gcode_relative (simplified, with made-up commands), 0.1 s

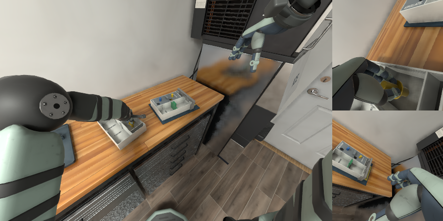R 444 -287 1457, 0 1 -100, 100 0 0, 81, tips 13 -10 103, 18 89 104, 3 90 105, -11 90 102. L 594 129 1086, 4 1 -100, -99 -16 -4, 7, tips 13 -28 104, 18 -46 105, 3 -49 105, -11 -42 102. Base. Head -8 43. Camera 135 -13 1579, 72 -10 -68, -14 -99 0

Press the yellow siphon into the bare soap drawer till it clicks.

T2 G91 G1 X-0.3 Y0.6 Z-2.2 A0.0 B0.0 C0.0 S0.0
